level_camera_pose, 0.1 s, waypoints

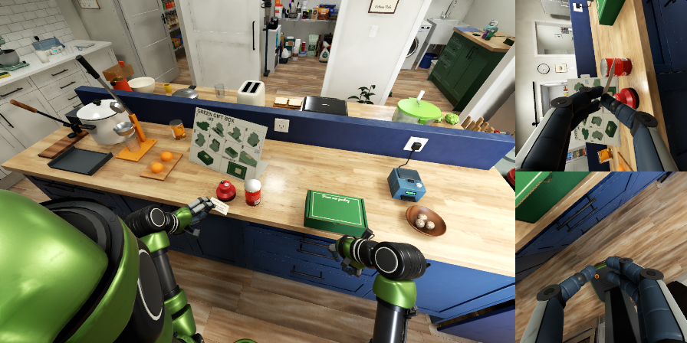R 265 663 263, 9 98 15, 73 4 -68, 14, tips 0 -16 145, 12 15 147, -12 15 147. L -171 617 444, 62 31 72, -27 95 -18, 0, tips 0 7 144, 12 -4 146, -12 -6 146. Base. Head 25 45. Camera 1718, 0 71 71, 100 0 0
R566666316509598515573504432014t500500500i500500500m500500500 L457654361562531572473595482000t500500500i500500500m500500500 B500500500 E500500

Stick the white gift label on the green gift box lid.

R566666316509598515573503432013t500500501i500501500 L457654361562531572474595482000t500482491i500523486m500519490 B498477497 E499500
